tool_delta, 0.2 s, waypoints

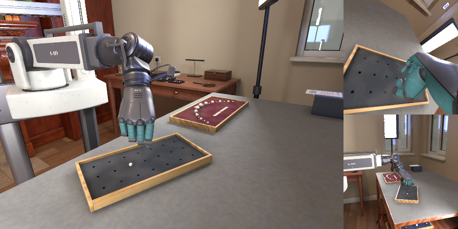R -61 233 432, -1 100 6, 12 6 -99, 5, tips 17 31 104, 18 65 105, 6 36 86, -9 32 78, -19 32 70. Camera 282, -1 34 94, 100 2 0

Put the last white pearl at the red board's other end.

R472518506499500518501t500500500i500499500m500500500r500500499l500500500
